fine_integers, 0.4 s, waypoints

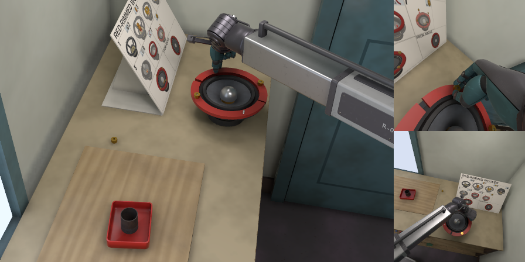R 743 -398 114, 0 1 -100, 21 -98 -1, 9, tips 14 35 121, 24 59 122, 6 60 123, -8 28 64, -17 31 56. Base. Camera 383 819 1059, 23 -68 -70, -92 -37 7
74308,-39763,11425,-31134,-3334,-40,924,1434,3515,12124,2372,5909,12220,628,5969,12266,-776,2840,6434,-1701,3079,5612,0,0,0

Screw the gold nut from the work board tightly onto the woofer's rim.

74427,-39791,11405,-30367,8309,166,0,1556,4002,12028,2325,5707,12218,638,5637,12165,-783,2856,6227,-1670,3078,5650,5,2,2
